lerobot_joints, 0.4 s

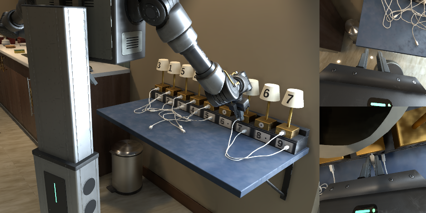R joints 26 29 -13 70 -42 -60 69, 620 -434 93, 42 -15 -90, -34 -94 0, 12. L joints 30 73 -66 130 -29 -41 89, 409 333 200, 53 -22 -82, -39 -92 0, 25. Torso joints 923. Base. Camera -753 -725 604, 83 45 -33, 49 -87 3
{"right_j1.pos": 25.9, "right_j2.pos": 28.9, "right_j3.pos": -13.0, "right_j4.pos": 70.1, "right_j5.pos": -42.1, "right_j6.pos": -59.6, "right_j7.pos": 69.3, "right_grip.pos": 11, "left_j1.pos": 30.5, "left_j2.pos": 72.6, "left_j3.pos": -66.3, "left_j4.pos": 130.0, "left_j5.pos": -29.1, "left_j6.pos": -41.1, "left_j7.pos": 88.6, "left_grip.pos": 23, "t1.pos": 923.2, "forward.pos": 0.0, "left.pos": 0.0, "turn_left.pos": 0.0}

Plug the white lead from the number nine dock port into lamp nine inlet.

{"right_j1.pos": 27.2, "right_j2.pos": 29.0, "right_j3.pos": -14.4, "right_j4.pos": 68.0, "right_j5.pos": -39.8, "right_j6.pos": -58.1, "right_j7.pos": 67.9, "right_grip.pos": 0, "left_j1.pos": 30.9, "left_j2.pos": 72.2, "left_j3.pos": -66.3, "left_j4.pos": 129.7, "left_j5.pos": -29.7, "left_j6.pos": -41.0, "left_j7.pos": 89.0, "left_grip.pos": 23, "t1.pos": 923.2, "forward.pos": 0.0, "left.pos": 0.0, "turn_left.pos": 0.0}
